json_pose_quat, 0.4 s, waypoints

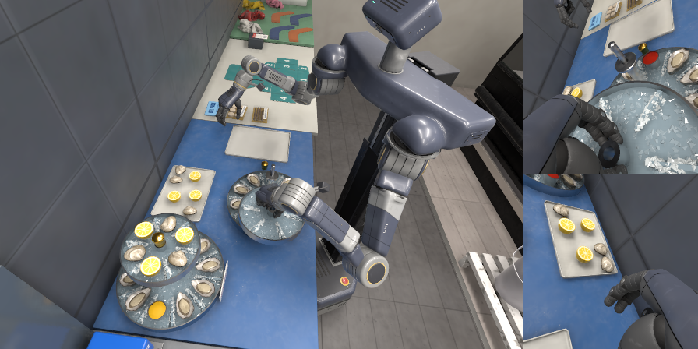R 393 -389 187, 0 0 -100, 94 34 0, 59, tips 15 10 124, 24 83 125, 6 83 125, -10 40 66, -21 39 60. L 391 123 207, 0 0 -100, -8 100 0, 20, tips 14 -28 124, 24 -62 125, 6 -64 125, -10 -43 56, -22 -42 51. Base. Camera 632 580 910, -27 -63 -73, -94 32 6
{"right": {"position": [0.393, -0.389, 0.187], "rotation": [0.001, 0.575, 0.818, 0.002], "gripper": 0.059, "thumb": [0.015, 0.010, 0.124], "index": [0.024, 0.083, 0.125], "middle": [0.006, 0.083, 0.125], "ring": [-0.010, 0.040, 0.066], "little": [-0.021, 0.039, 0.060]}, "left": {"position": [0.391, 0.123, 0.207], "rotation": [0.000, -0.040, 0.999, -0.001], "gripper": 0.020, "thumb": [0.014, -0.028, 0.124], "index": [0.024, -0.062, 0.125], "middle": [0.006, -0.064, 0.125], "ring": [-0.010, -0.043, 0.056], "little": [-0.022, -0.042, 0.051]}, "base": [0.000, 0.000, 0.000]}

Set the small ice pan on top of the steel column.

{"right": {"index": [0.023, 0.083, 0.125], "middle": [0.006, 0.084, 0.125]}, "left": {"position": [0.375, 0.080, 0.274], "rotation": [0.000, -0.049, 0.999, -0.002], "gripper": 0.005, "thumb": [0.017, -0.054, 0.114], "index": [0.022, -0.049, 0.120], "middle": [0.006, -0.051, 0.119], "little": [-0.021, -0.041, 0.051]}}
